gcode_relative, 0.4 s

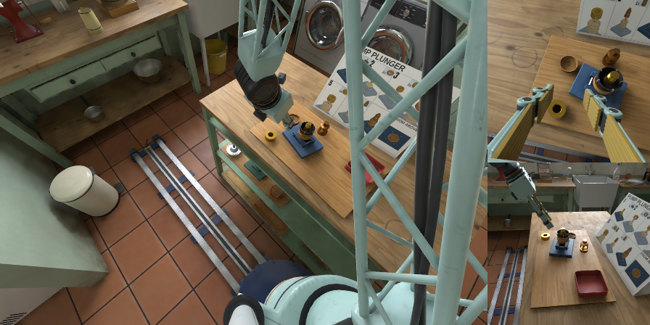R 605 310 950, 47 -18 -87, -36 -93 0, 64. Camera 41 235 1578, 46 19 -87, 38 -93 0

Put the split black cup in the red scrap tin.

G91 G1 X16.0 Y-74.8 Z35.0 A0.0 B0.0 C0.0 S80.7
